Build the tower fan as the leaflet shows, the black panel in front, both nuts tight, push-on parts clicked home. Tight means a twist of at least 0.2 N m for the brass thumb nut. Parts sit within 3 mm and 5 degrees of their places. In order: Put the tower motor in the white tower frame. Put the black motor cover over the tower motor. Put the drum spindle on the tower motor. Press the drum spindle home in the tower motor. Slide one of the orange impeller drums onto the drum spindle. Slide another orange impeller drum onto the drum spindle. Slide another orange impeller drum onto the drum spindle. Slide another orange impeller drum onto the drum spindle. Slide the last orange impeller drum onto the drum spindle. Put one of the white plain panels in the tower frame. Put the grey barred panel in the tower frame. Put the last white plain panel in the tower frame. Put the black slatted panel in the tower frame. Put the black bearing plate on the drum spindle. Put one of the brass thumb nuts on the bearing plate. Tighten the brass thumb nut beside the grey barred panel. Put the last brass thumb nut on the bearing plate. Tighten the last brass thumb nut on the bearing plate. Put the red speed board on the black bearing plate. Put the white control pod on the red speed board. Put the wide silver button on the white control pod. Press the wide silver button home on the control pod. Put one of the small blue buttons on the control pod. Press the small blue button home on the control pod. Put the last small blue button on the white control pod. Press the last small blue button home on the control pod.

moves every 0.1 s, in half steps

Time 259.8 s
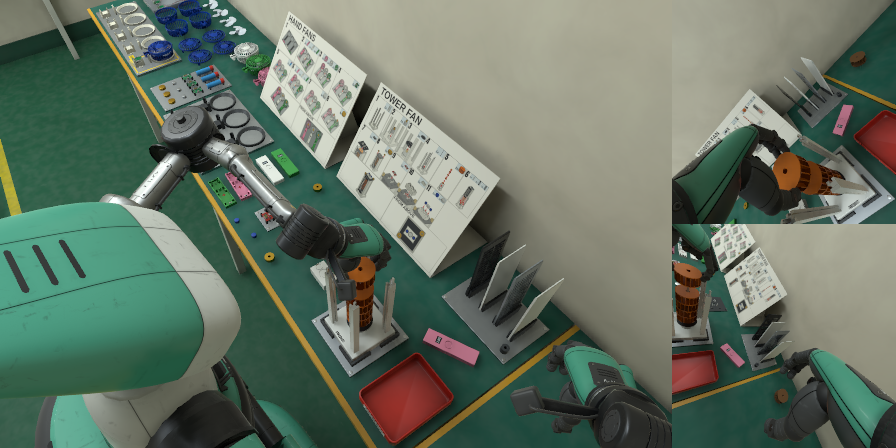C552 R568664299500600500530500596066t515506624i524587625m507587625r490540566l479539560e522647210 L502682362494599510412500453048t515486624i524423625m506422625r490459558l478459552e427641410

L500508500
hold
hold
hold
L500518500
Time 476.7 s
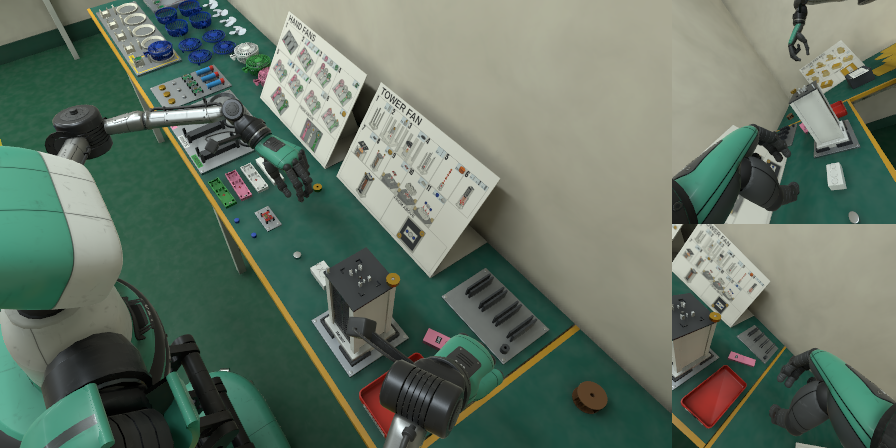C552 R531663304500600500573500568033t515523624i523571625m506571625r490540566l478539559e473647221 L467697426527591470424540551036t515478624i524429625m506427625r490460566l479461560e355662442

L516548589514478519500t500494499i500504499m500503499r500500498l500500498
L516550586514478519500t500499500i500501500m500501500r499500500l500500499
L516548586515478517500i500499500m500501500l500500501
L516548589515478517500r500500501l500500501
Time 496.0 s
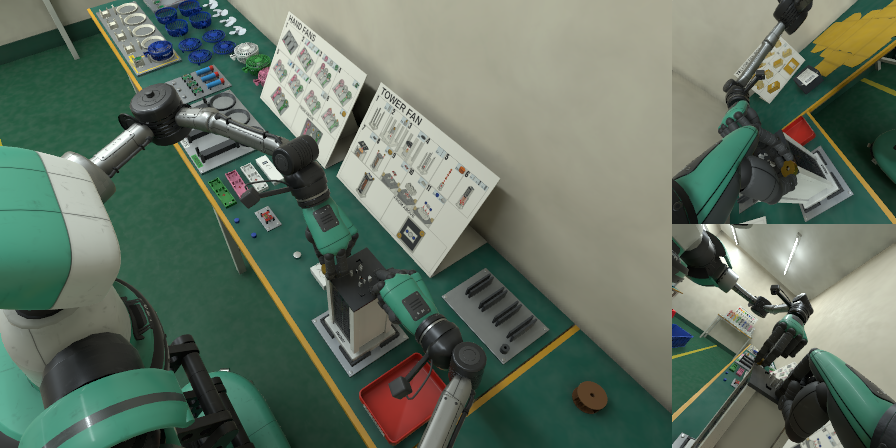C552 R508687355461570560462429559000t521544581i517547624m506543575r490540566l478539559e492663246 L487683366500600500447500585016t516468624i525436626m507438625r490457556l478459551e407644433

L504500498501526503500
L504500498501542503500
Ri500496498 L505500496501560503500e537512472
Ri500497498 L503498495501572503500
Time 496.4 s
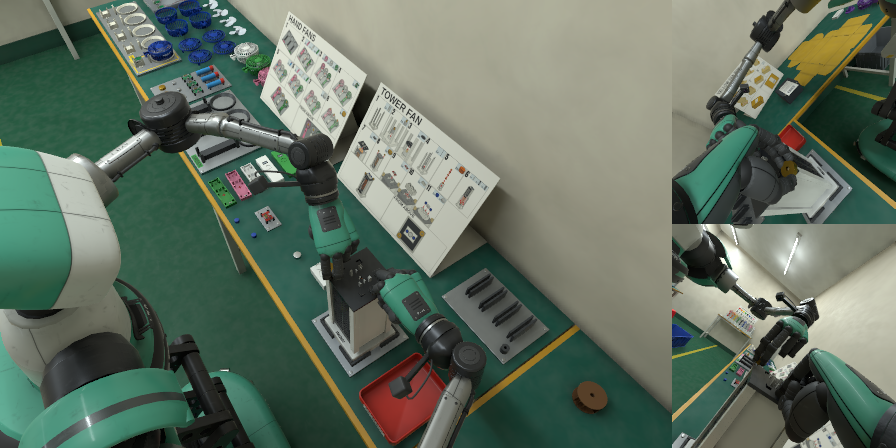C552 R508687355461570560462429559000t521544581i517547624m506543575r490540566l478539559e492663246 L487683366500600500475500597016t516468624i525436626m507438625r490457556l478459551e412647429

L503498495501578503500
Ri499498499 L502498497499582502500
L502498497499582502500e555494438
Ri499499499 L502500497502580501500
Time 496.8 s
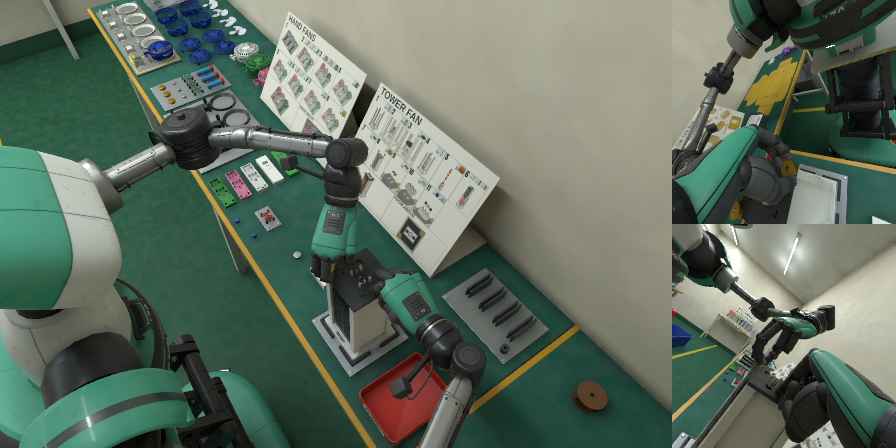C552 R508687354461570559462429559000t521544581i517548624m506543575r490540566l478539559e492663246 L487683366500600500533500595016t516468624i525436626m507438625r490457556l478459551e424648418

Ri499499499 L502500497502568501500
Ri498500499 L501502498501552503500
Ri498500500 L503502499501530503500t497485495i498508497
Ri498500500
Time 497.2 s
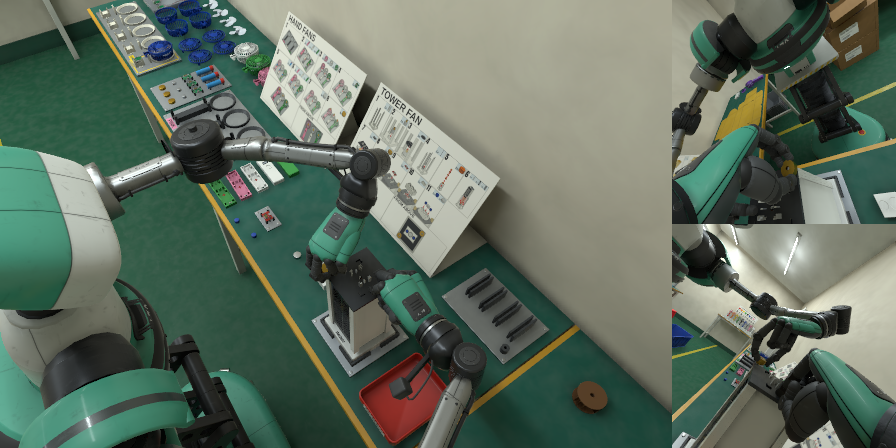C552 R508687354461570559462429559000t521544581i517549625m506543575r490540566l478539559e492663246 L487683366500600500566500575016t516468624i525436626m507438625r490457556l478459551e430647408

hold
Ri499497498 L502500497502500501500
R499512502 L502502497t498490497i499507498
Ri499497498 L497502498502494501500t499497499i500502499m500501499
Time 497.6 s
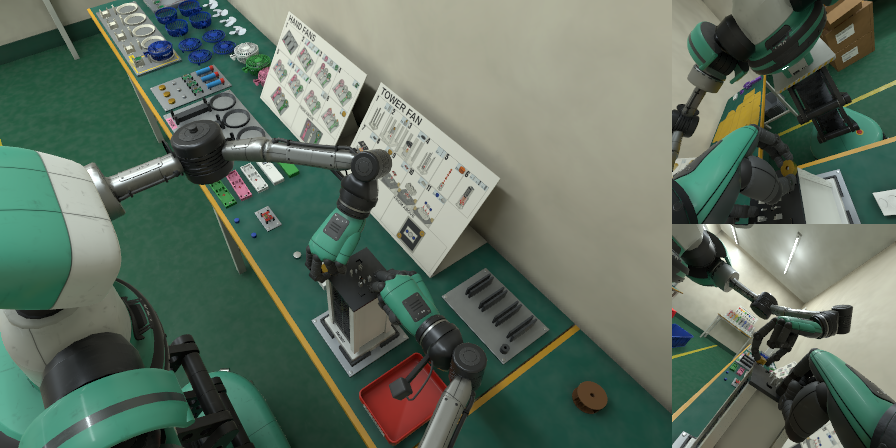C552 R508687354461570559462429559000t521544580i517551625m506543575r490540566l478539559e492663246 L487684366500600500567500575016t516468624i525436626m507437625r490457556l478459551e430647408

Ri499495498 L494500498502486501500t500501500i500499500m500499500
Ri500494498 L494500498501468503500i500498500m500498500e483500530
R499510502i500493498 L495498497499450502500t500500499i500497500m500497500
L495498497500424500500t501500499i500497500m500497500
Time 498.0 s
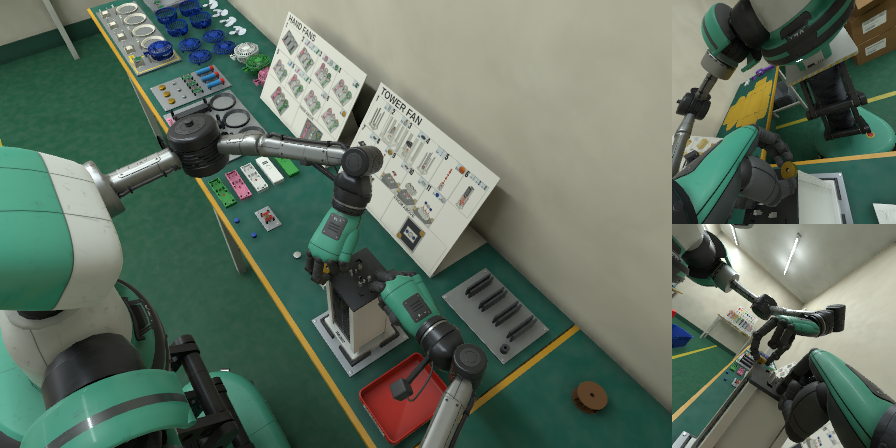C552 R509687354461570560462429559000t521544580i516552625m506543575r490540566l478539559e492663246 L487683366500600501548499588023t514472625i525434625m507436625r490457556l478459551e426647414

Ri500492498 L497498498500404500500t502501499i500496500m500496500e435502575
Ri500491497 L498496496497396501500i500498500
R499512502 L499496494497394501500t503499500e429482562
Ri500493497 L500498496498392499500
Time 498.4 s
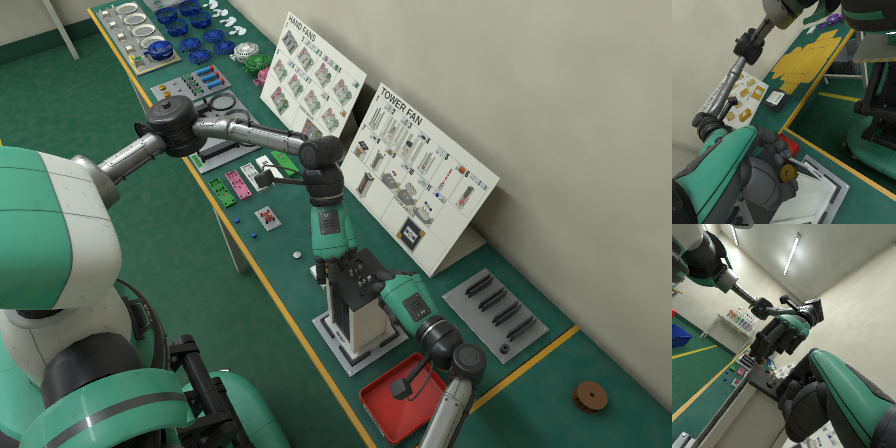C552 R508687354461570560462429559000t521544580i517550625m506543575r490540566l478539559e492663246 L486683365499600501476499597029t515475624i525431625m507432625r490457556l478459551e413646429

R499512502i500493497 L501498498498394499500t501498500
Ri501490496 L504498500498398499500e454448523
Ri501489496 L507498504498400499500t499500500r500501502l500501502
L508500505498402499500i499500500l501502503
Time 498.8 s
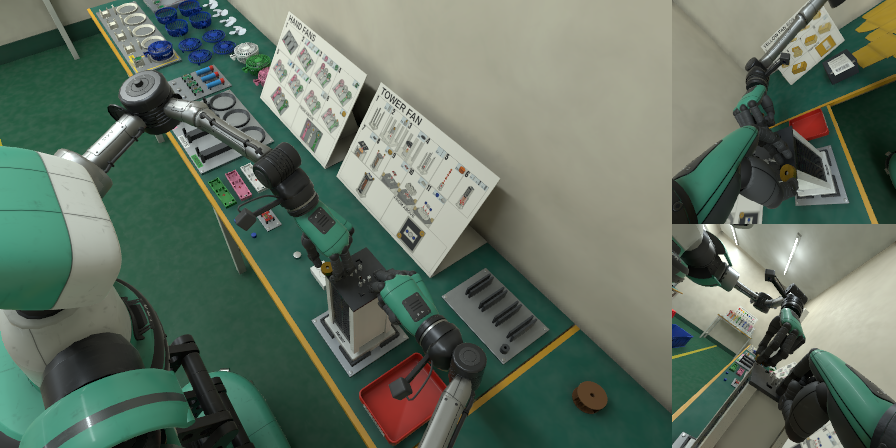C552 R508687354461570560462429559000t521544580i517550625m506543575r490540566l478539559e492663246 L486683365498600500416499554028t516474624i525431625m507432625r490458556l478459551e403636434

Ri502488495 L508498505498404499500
Ri501491497 L505498503500402500500r500500502l500500502
Ri501491497 L502500501501396498500l500500501e540454457
L501500498501394498500i500501500r500500502l500500502
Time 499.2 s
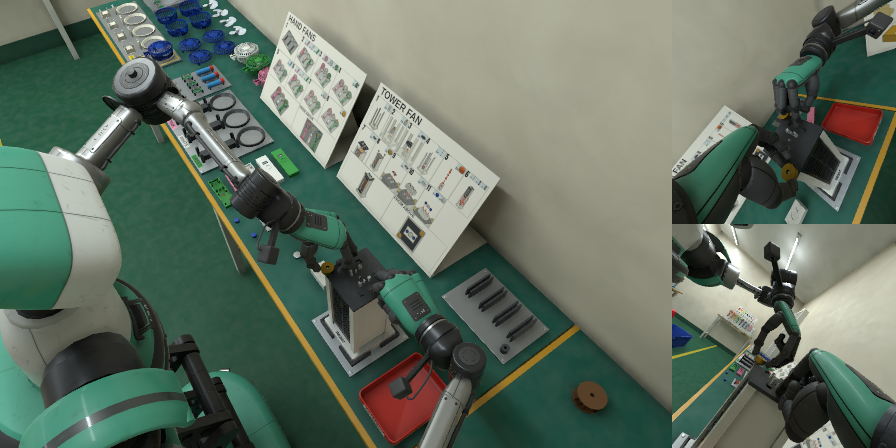C552 R508687354461570560462429559000t521544580i517549625m506543575r490540566l478539559e492663246 L487683366499600498401499483028t515475624i524431625m507432625r490458559l478460554e407627428

L499500497502394501500r500500503l500500503e563464429
L497502498502392501500r500499503
R500512500i501490496 L497502498502392501500r500500503e564488420
L500502500502404501500l501500502
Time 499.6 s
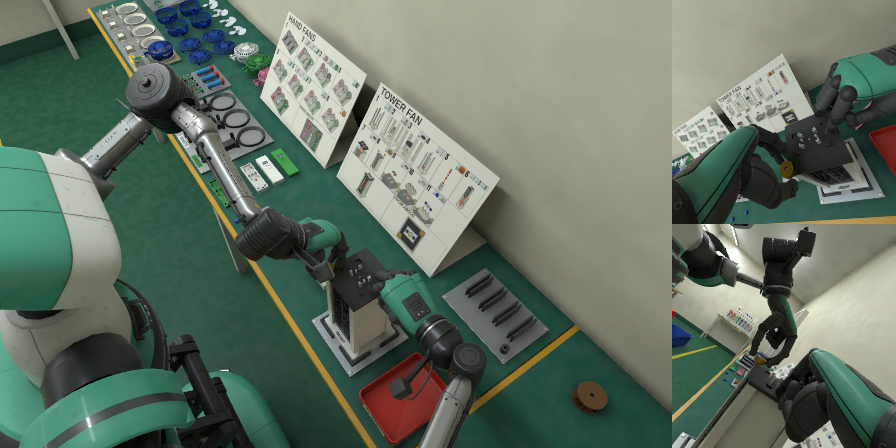C552 R508687354461570560462429559000t521544580i517549625m506543575r490540566l478539559e492663246 L486683366502600498443499418028t515474624i524432625m507432625r490458563l478460557e420622413

L502504501501422503500r500500502e540496438
Ri502489496 L502504501501450503500r500501501
L502502501502478501500r500501501l500501501
Lr500501501
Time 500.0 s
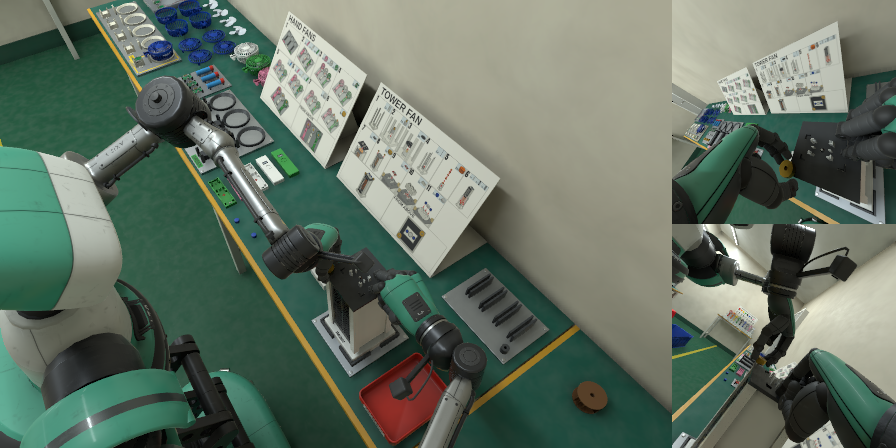C552 R508687354461570560462429559000t521544580i517549625m506543575r490540566l478539559e492663246 L487684366502600499479499402028t515474624i524432625m507431625r490459565l479461559e426621405

Ri502489496
Ri502489496 Lr500501501
L503498499501504503500t500495500i500505500m500504500
L503498502502510504500
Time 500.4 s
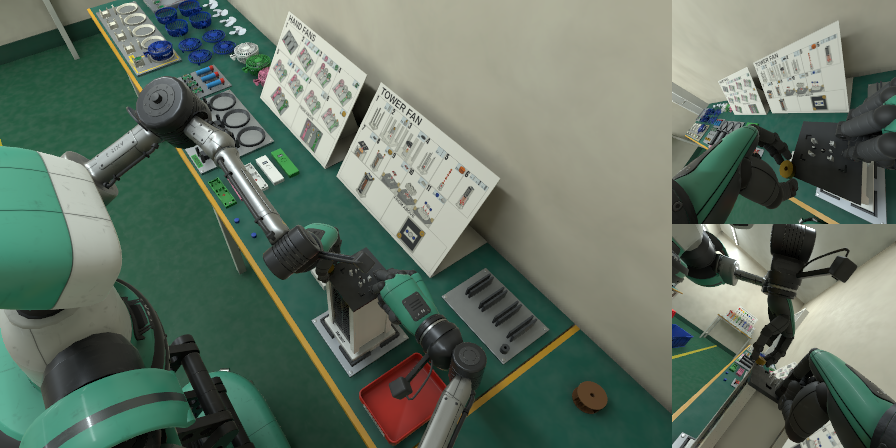C552 R508687354461570560462429559000t521544580i517548625m506543575r490540566l478539559e492663246 L487684366501600499478500402026t515473624i524433625m507432625r490460566l478461560e426621404

R500512500 L502498501502522504500t500495500i500505500m500504500
L500500500501536503500t500499500i500505500m500504500e484488518
Ri502489496 L501498498500556500500i500501500m499500500
L501498498500578500500t500493498i499503499m500502499r500499499l501499499
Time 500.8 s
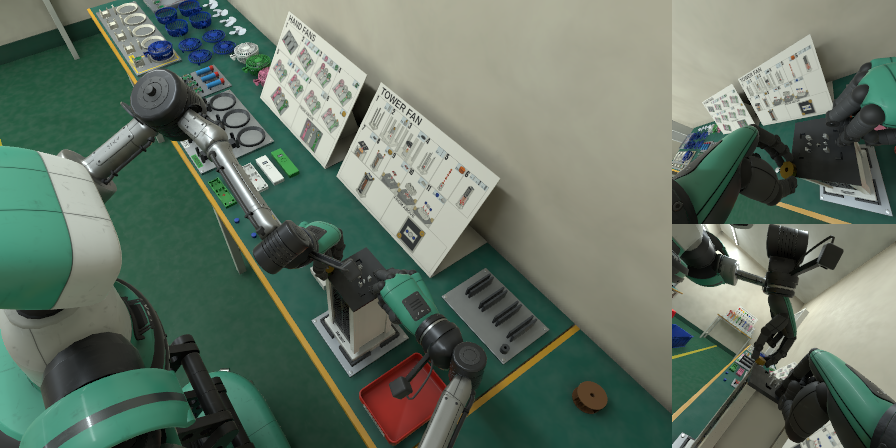C552 R508687355461570560462429559000t521544580i518548625m506543575r490540566l478539559e492663246 L487683366499600500453500412020t516471625i524437626m506436625r490460566l478461560e423620409

L500498500500592500500t501488496i499505498m500504498r500500497l501500497e448500566
Ri500490496 L502498501500596500500t501487496i499506498m500507497l501500497
Ri500491496 L505496503500596500500t499488496i499506498m500507497r500500497l501500497
L507496504500596500500r500500497l501499497
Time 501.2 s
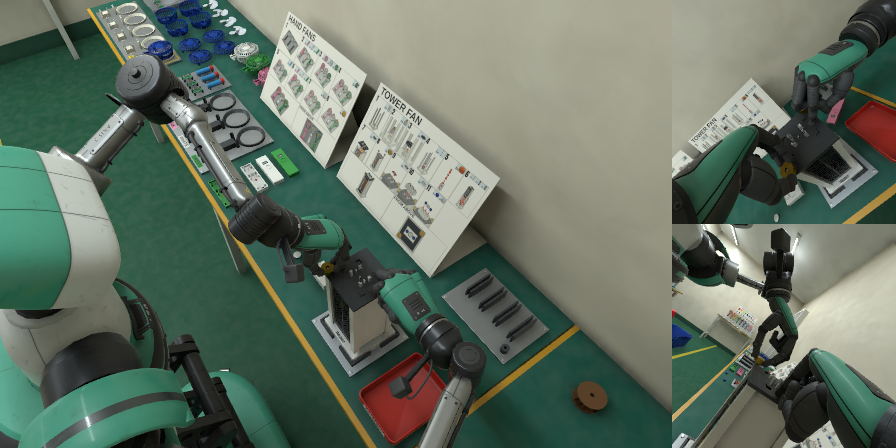C552 R508687355461570560462429559000t521544580i517547624m506543575r490540566l478539559e492663246 L486683366499600501407499463016t517468624i524439625m506436625r490460563l479461556e412622423

Ri501492497 L508496505500596500500m500506498r500500497e449532553
Ri502490496 L508496505498594499500t499487496r500500497l500500498e458536542
R499512497i501491496 L509496504498594499500t498486496i499504499m499504499r500499497l500500498e474544533
Ri501491496 L508496503498596499500e488550523
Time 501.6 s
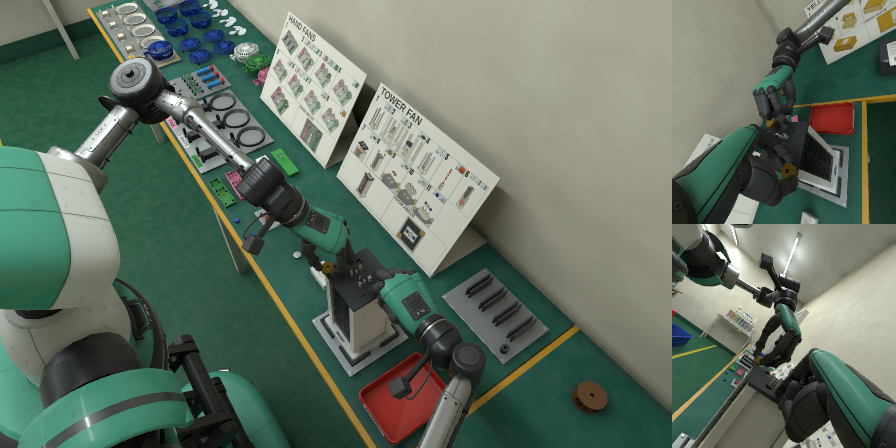C552 R508687354461570560462429559000t521544581i517548624m506543575r490540566l478539559e492663246 L487683366499600502406499533016t518470624i523440625m506438624r490460559l479460553e403630432

L504496500498596499500
L503498499498594499500t496486496r499499498l500499499
L501500498499596502500t496486496
L501500498499596502500r500499499l500499499
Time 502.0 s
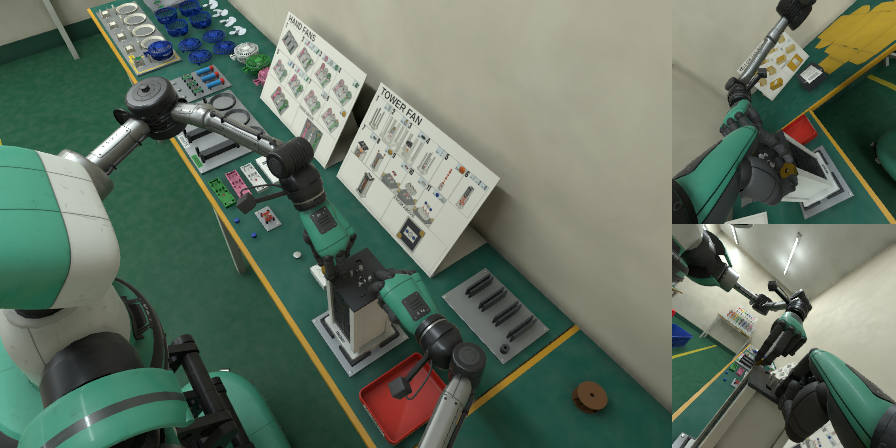C552 R508687355461570560462429559000t521544580i517547624m506543575r490540566l478539559e492663246 L486683366501600502450499587016t517469624i523439625m506437625r490459557l479459552e407642432

L503498499499596502500i500504499r500498499l500499499e559530460
L503500499498598503500
R500512500 L503500499498598503500e570508436
L503500499501596503500
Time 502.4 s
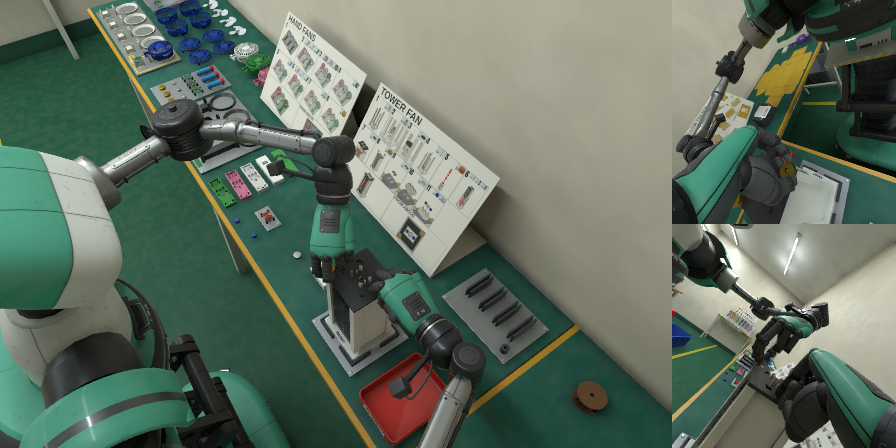C552 R508687355461570560462429559000t521544580i517547624m506543575r490540566l478539559e492663246 L486683366502600500520500598016t517468624i524439625m506437625r490457556l478458551e420647422

L502502501502586501500
L503504502501572503500
L503504502501548503500
Lt496488496m500506497
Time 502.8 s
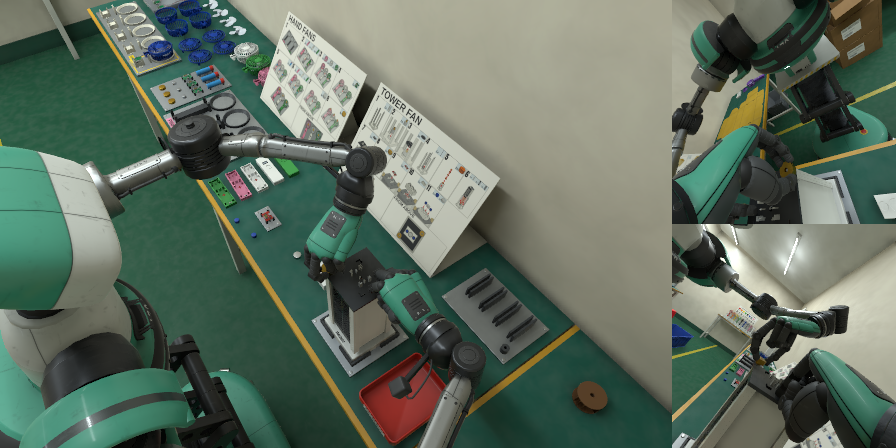C552 R508687355461570560462429559000t521544580i517548624m506543575r490540566l478539559e492663246 L486683367501600499566500575016t516468624i524439625m506436625r490457556l478458551e429647410

hold
hold
Lt497489496
L503502495502494504500t499495498i500502499m500503499
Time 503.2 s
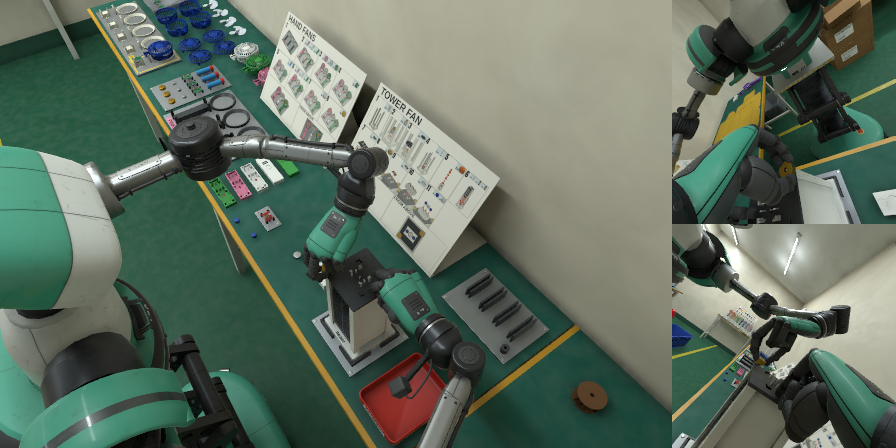C552 R508687355461570560462429559000t521544580i517548624m506543575r490540566l478539559e492663246 L486683367501600499567500574016t515468624i524439625m506436625r490457556l478458551e429647410

L502502494504486505500t501500500i500499500m500501500e499494502
L502500494502468504500t500501500m500499500
L500500493501450503500t500501500i500498500m500498500
L499498494499424502500t499501500i500498500m500497500e453504562
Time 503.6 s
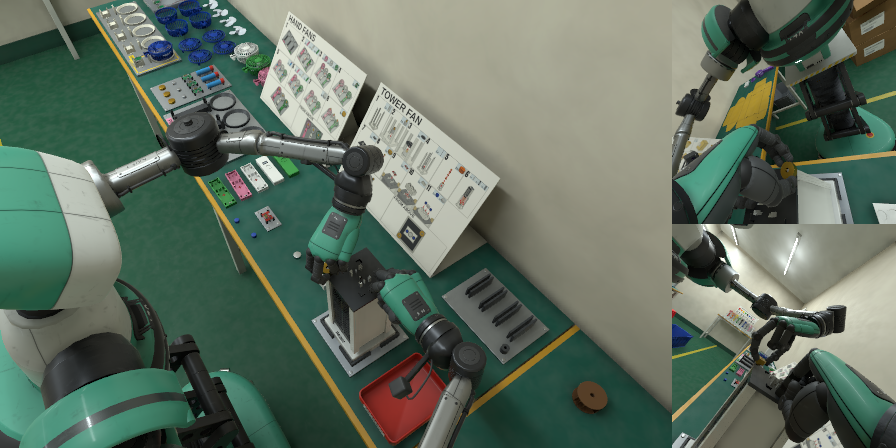C552 R508687355461570560462429559000t521544580i517548625m506543575r490540566l478539559e492663246 L486683366499600501549500587021t516471624i524437625m506435625r490457556l478458551e427647414

L499498494500404500500t500501500i500496500m500496500
L499498494498396499500i500497500m500499500e425492575
L497496493498394499500m500501500
L499496494498392499500t501498499
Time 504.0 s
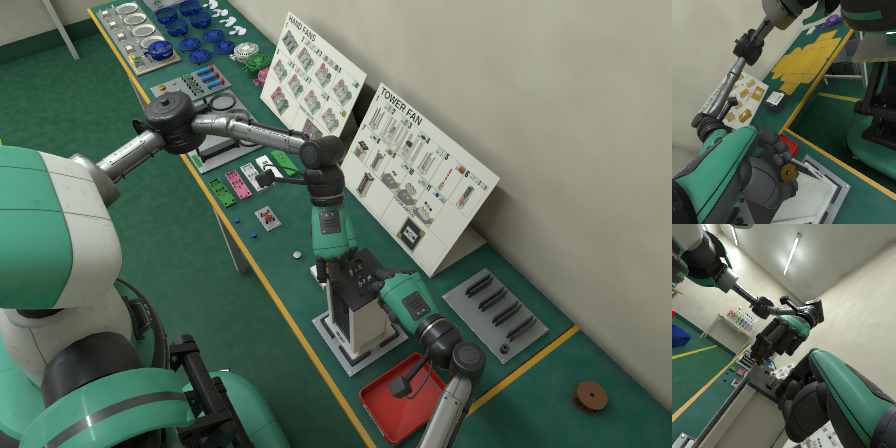C552 R508687355461570560462429559000t521544580i517548624m506543575r490540566l478539559e492663246 L486683365499600501477499597027t515475625i524434625m506432625r490457556l478458551e412644429

R501510498 L502498497498394499500e442452534
L504500500498400499500t501497499
R501512498i502490495 L507498504498404499500t501497499
Ri502489495 L507498504498406499500
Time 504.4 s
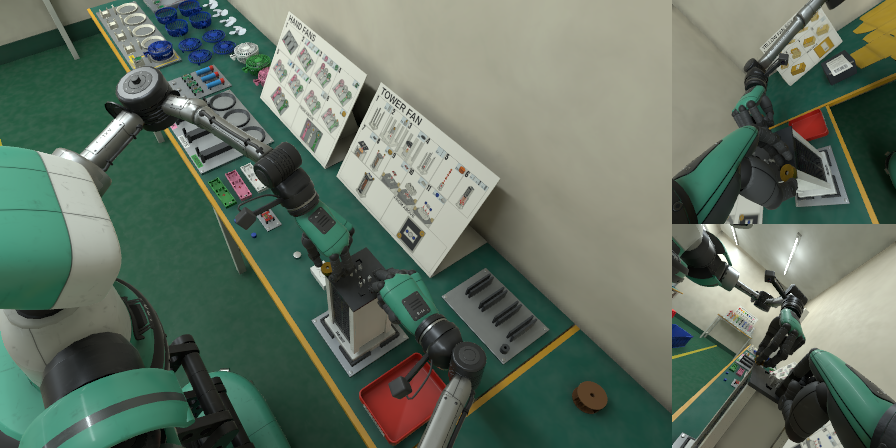C552 R508687355461570560462429559000t521544580i517548624m506543575r490540566l478539559e492663246 L486683365499600499417499555025t516473624i524434625m506433625r490457556l478458551e403634433

Ri502490495 L508498505498408499500e501440479
Ri501490496 L508498503501406498500t500498500e519442467
L504500500501398498500e538450453
Ri503487494 L501500498500394500500t501497500
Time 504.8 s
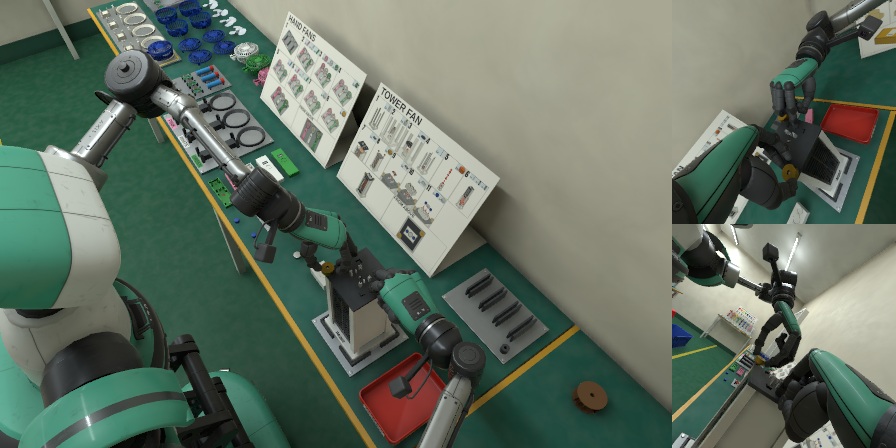C552 R508687355461570560462429559000t521544580i517548624m506543575r490540566l478539559e492663246 L487683366500600498401500488025t515473624i524434625m506433625r490457556l478458551e406622427

Ri502489495 L499502497502392501500
L499502497502392501500e565470418
Ri502490496 L499502497502394501500
L499502497502402501500t499502500i500498500m500499500r500502503l500501503
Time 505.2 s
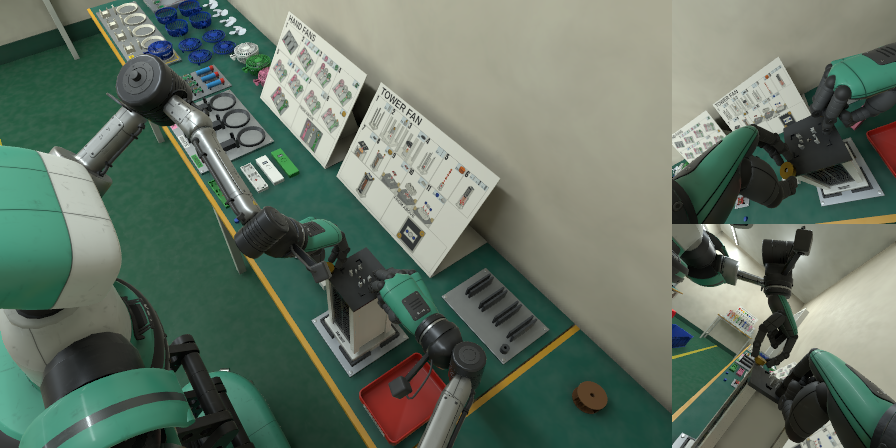C552 R508687355461570559462429559000t521544580i517548624m506543575r490540566l478539559e492663246 L487683366502600498439499421023t516471624i524434625m506433625r490457556l478458551e419617412

L500504500503416502500t499503500r500503504
Ri502488495 L502504501502442504500
L502502501501472503500r500501503l500500502
Le504498491
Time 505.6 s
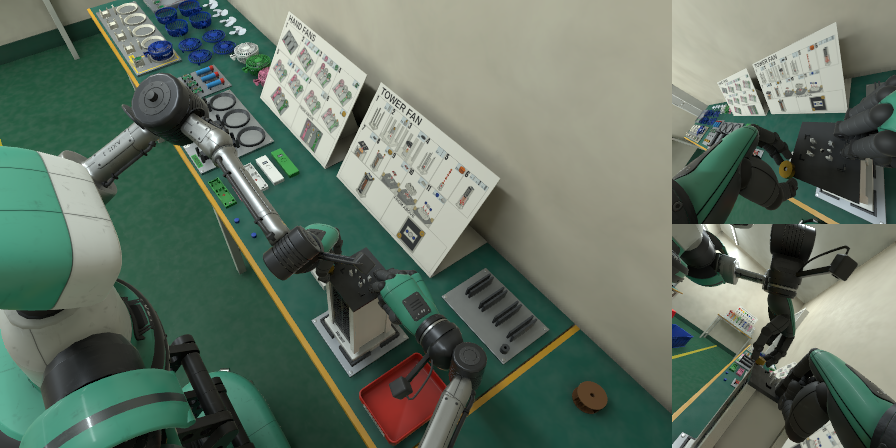C552 R508687355461570560462429559000t521544580i518549625m506543575r490540566l478539559e492663246 L487684366501600500479500402027t515474624i524432625m506432625r490460560l478459554e426619403

Ri501487494 Lr500500502l500500502
Lr500500502
L502498501502502501500t500497501i499504501m501504501r500500504l501502504
L503498502501508503500i499504501r500500504
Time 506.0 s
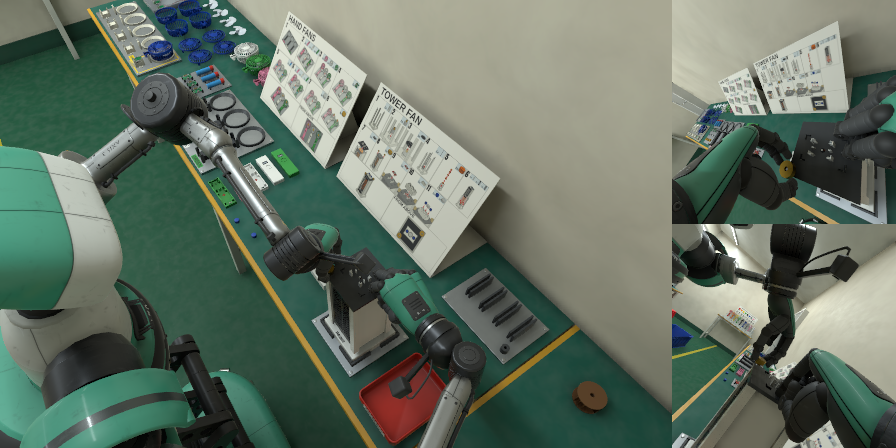C552 R508687355461570560462429559000t521544580i517548624m506543575r490540566l478539559e492663246 L487684366501600500478500402026t515473624i524432626m506433625r490460564l478460557e425618403

Ri502489495 L502500501501518503500t500497500i500506500m500504500
L500500500502534501500t500495500i500508499m500501499
L500498500500552500500t500498500i500505500
Ri503487494 L500498500500574500500t500496499i499503499m500503499r500500499e459490552
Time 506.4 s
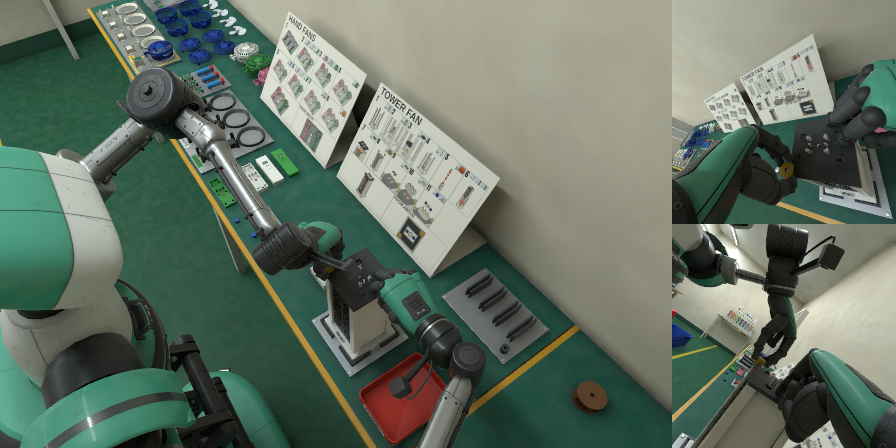C552 R508687355461570560462429559000t521544580i517548624m506543575r490540566l478539559e492663246 L487683366500600500455500411019t516470625i524438626m506435625r490460566l479461559e422618407

Ri502489495 L500498500500590500500t500491497i499505498m500506498r500500497l501499498
L500498500502596501500t500487496i499506498m500508498
L503498502500596500500i499506498r500500497l501500497e442522572
L507496504500596500500t499487496i499507498m499508498r500500497l500500498
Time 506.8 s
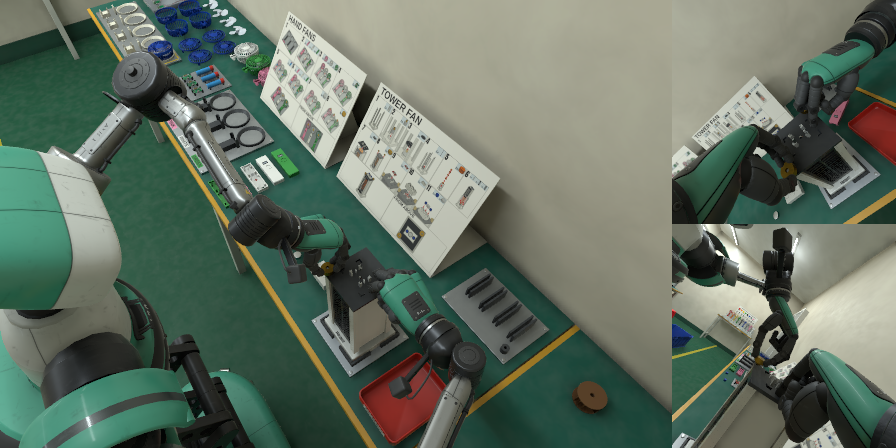C552 R508687355461570560462429559000t521544580i517548624m506543575r490540566l478539559e492663246 L487683366499600501408500460016t517469624i524439626m507437625r490460563l479461557e411619421

L507496504500596500500t499486496r500500497l500500498e449534557
L508496505500596500500r500500497l500500498e458538547
L508498503498594499500m500505497r500500497l500499498e473544535
L506498502498592499500
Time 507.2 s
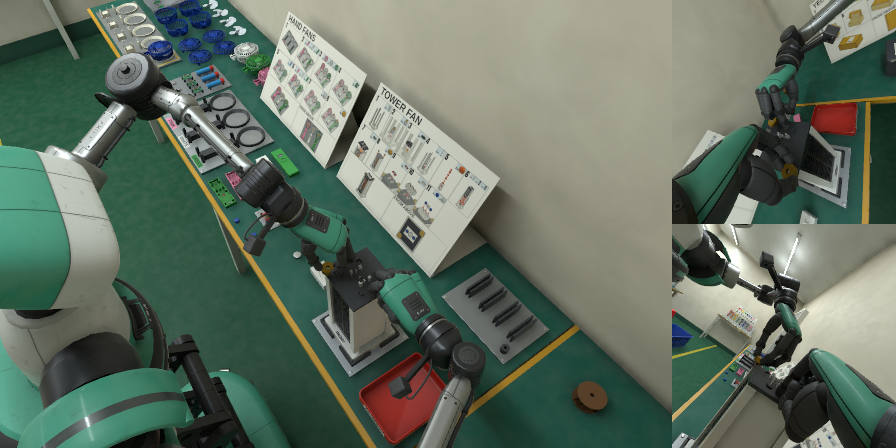C552 R508687355461570560462429559000t521544580i517548624m506543575r490540566l478539559e492663246 L487683366499600501404499529016t518470625i524440625m506439625r490460559l479460554e403627431

R501512498 L504498500498592499500t497485495i499505498m500504498r500499498l500499498
Ri502490496 L503498499497594501500
L501500498499596502500
L501500498499598502500r500499499l500499499
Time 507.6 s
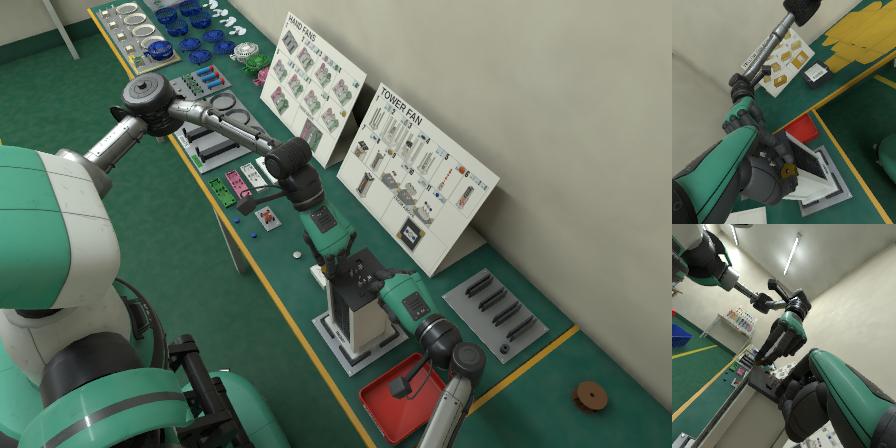C552 R508687355461570560462429559000t521544580i518548624m506543575r490540566l478539559e492663246 L486683366500600501445499584016t517470624i524440625m506438625r490459558l478459552e406640433

Ri502488495 L501500498497598501500e556534465
L501500498497596501500
Ri501485493 L501500498499596502500r499499499l500500499
Ri498487494 L503500499501598503500
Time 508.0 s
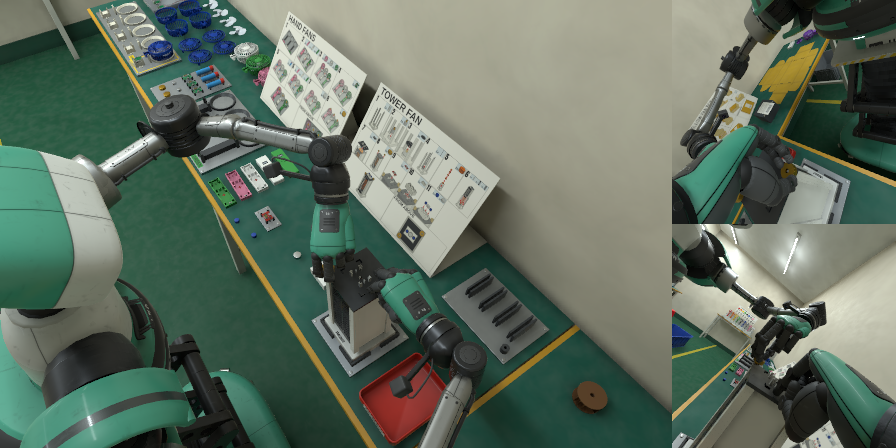C552 R509687355461570560462429559000t521544580i521547624m506543575r490540566l478539559e492663246 L486683366501600500514500599016t517469624i524440625m506438625r490458557l478458551e418646424

Ri500486493 L503502499501592503500e563496424
L503504502501576503500
R503512499 L505504503501554503500
Ri504486494 L503504502501528503500t497487496m501507498r500499500
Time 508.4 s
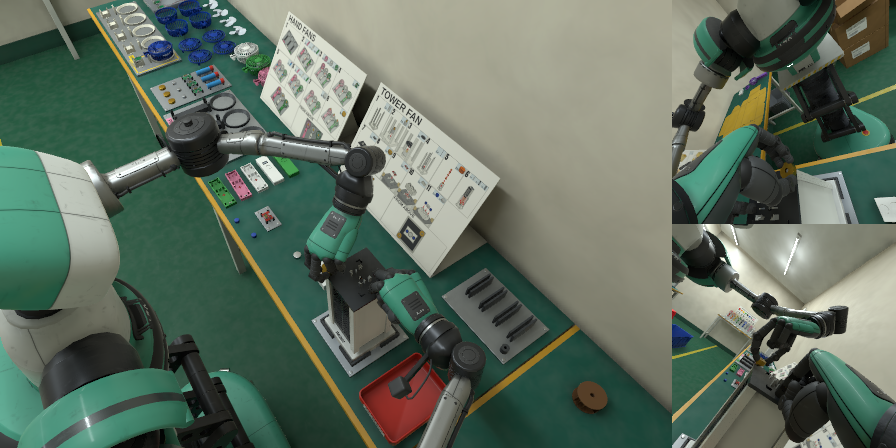C552 R508687355461570560462429559000t521544580i517547624m506543575r490540566l478539559e492663246 L486683367501600499564501577016t516469624i524440625m506437625r490458556l478458551e429645410

hold
Ri503487494
Ri503489494 L503502499502500501500
Ri502489495 L503504499502498501500t499492498i499503499m499505498
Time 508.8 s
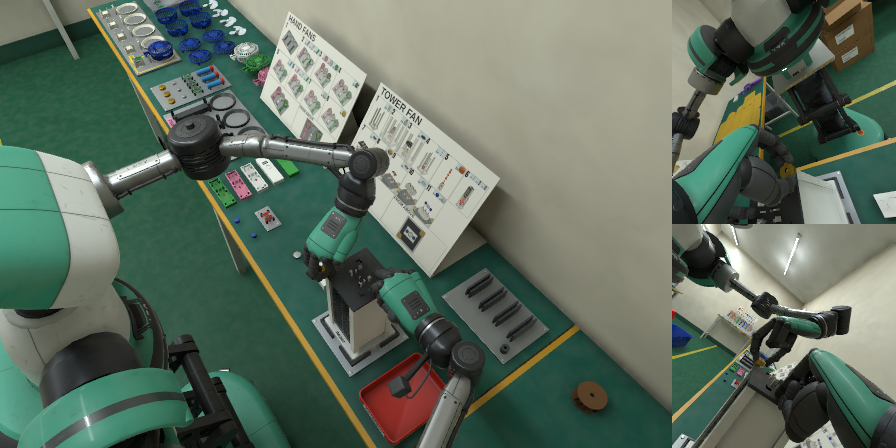C552 R508687355461570559461429559000t521544580i517546624m506543575r490540566l478539559e492663246 L486683367500600499567501574016t515469624i524440625m507437625r490457556l478458551e430645409

Ri503488495 L504504498503492502500t500499500i500501500m500501500
Ri503487494 L504504498503482502500t500501500i500499500m500499500
Ri502488494 L502502497502464501500t500501500i500498500m500498500
Ri502489495 L502502497500442500500t500501500i500497500m500498500e465500551
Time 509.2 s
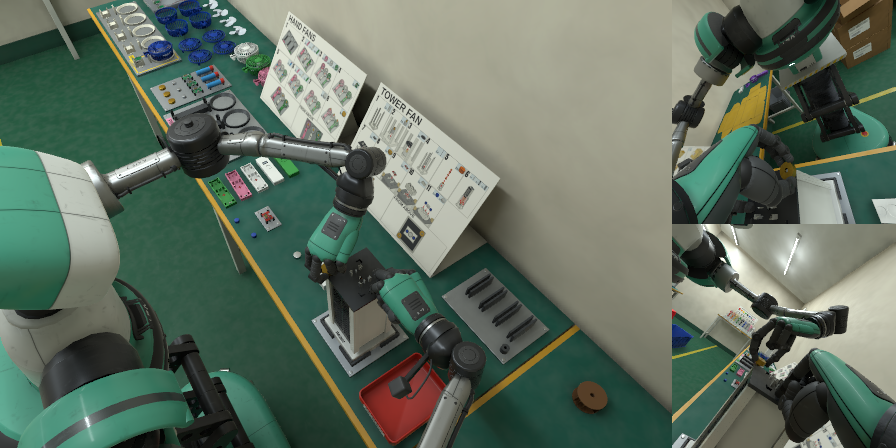C552 R508687355461570560462429559000t521544580i518546624m506543575r490540566l478539559e492663246 L486684366500600501556499583020t514471624i524438625m507435626r490457556l478458551e428646412

L500498496500416500500t500502500i500497500m500498500
Ri500487494 L499496494500400500500t501503500i500497500m500497500
L497496493498394499500e426486571
L499496494498394499500t501502499
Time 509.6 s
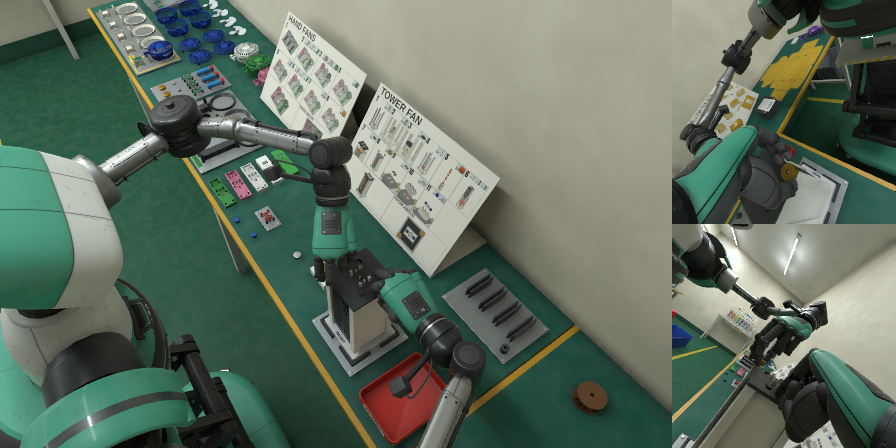C552 R508687355461570559462429559000t521544580i517547624m506543575r490540566l478539559e492663246 L486684365499600502490498600027t515475624i524434625m507432626r490457556l478458551e415644427

R502510497i503488494 L502498497498394499500t500500499e433458545
R504512498 L506500499498396499500
L506498502497400498500t500499500i500498500r500501502l500501501
Ri502489495 L507498504498404499500r500503503l501501504
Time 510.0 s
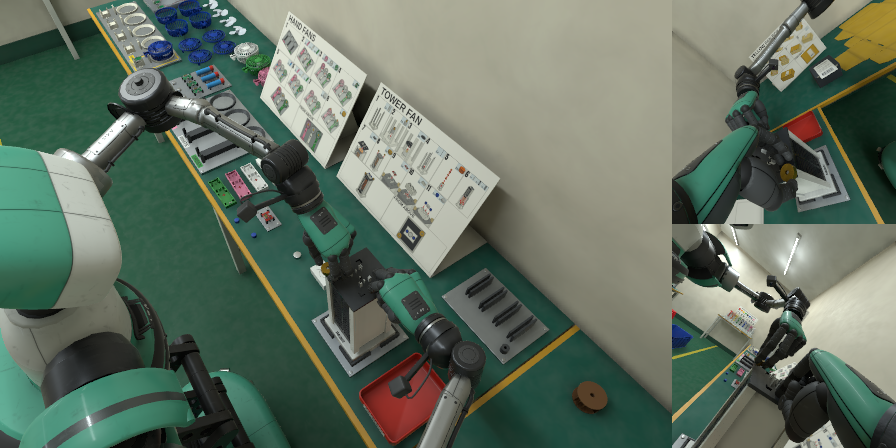C552 R508687355461570559462429559000t521544580i517547624m506543575r490540566l478539559e492663246 L486683365499600500424499565027t515475623i524434625m507431626r490458557l478459551e403634433

Ri502490495 L507500504498408499500t500500501r500502506l501501503e491436485
L509498504501408498500r500500504l501501505
Ri502487494 L506498502501402498500r500500503
Ri503486494 L503498499500396500500r500500502l500500503
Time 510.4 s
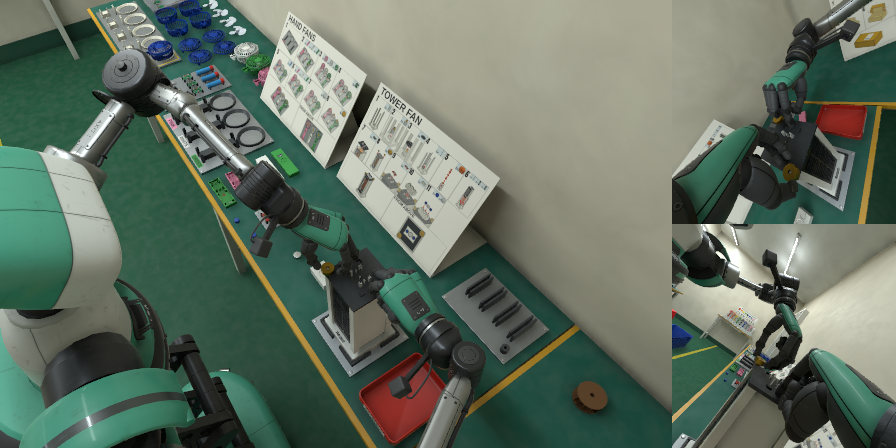C552 R508687355461570559462429559000t521544580i517547624m506543575r490540566l478539559e492663246 L487683366499600498400499501029t515476625i524432625m507431626r490459562l479460557e404622428

L501500498500394500500r500500502l500500502e552456434
Ri504486494 L499502497502394501500r500500502
L498502496502394501500r500500502e563476417
Ri503487494 L498502496502394501500l501500501
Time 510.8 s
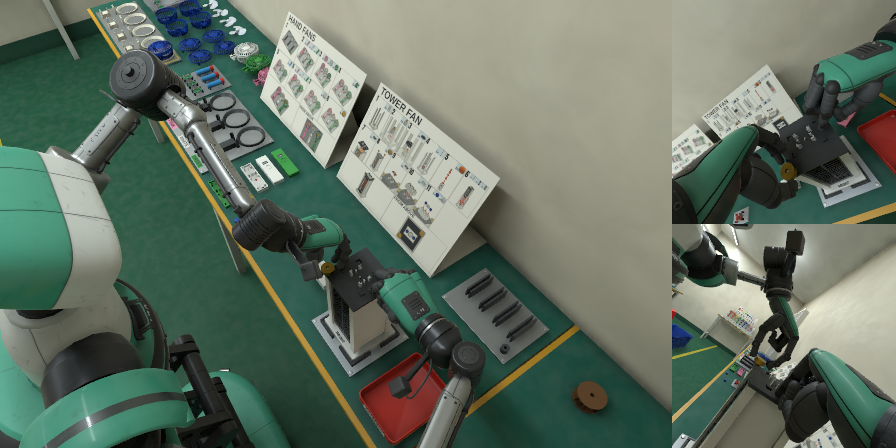C552 R508687355461570559461429559000t521544580i517546624m506543575r490540566l478539559e492663246 L487683366501600497429499430028t515475624i524432625m507431626r490460565l478460558e416615414

Ri503488494 L501504498502406501500r500500501e553498425
L503506502503424502500
Ri503487494 L503504502503452502500
Ri504487494 L500502500501480503500
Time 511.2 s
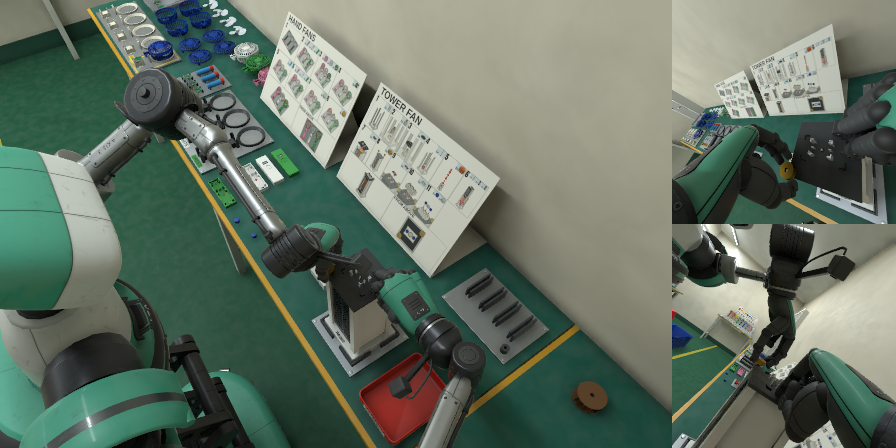C552 R508687355461570559462429559000t521544580i517547624m506543575r490540566l478539559e492663246 L487684366501600500477500403028t515475624i524432625m507431626r490460566l479460559e424616402

L500500500
hold
Ri504486494 L503500499500500500500
hold
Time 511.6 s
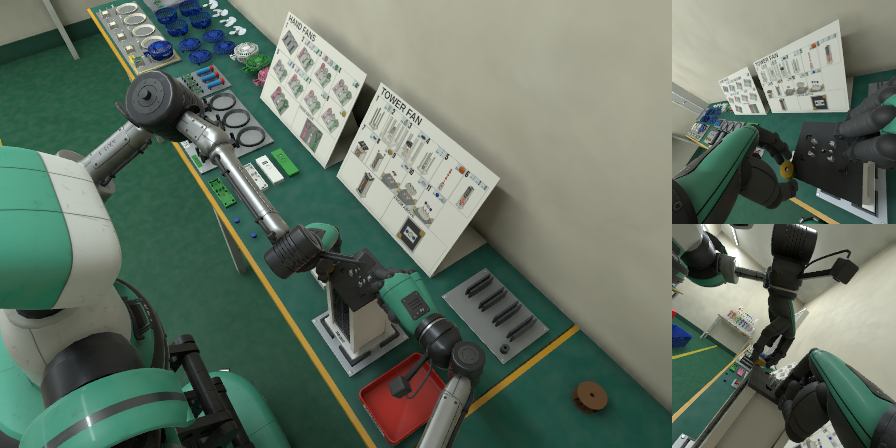C552 R508687355461570559461429559000t521544580i517546624m506543575r490540566l478539559e492663246 L487684366501600499479499402028t515475624i524432625m507431626r490460566l479460559e425616402

Ri503488494 L503500499500502500500t500496500i500504500m500505500
L504500500502508501500t500495500i500505500m500506500
Ri502489495 L504500500502516501500t500495500i500505500m500506500
Ri503487494 L503500499502530501500t500498500i500505500m500506500
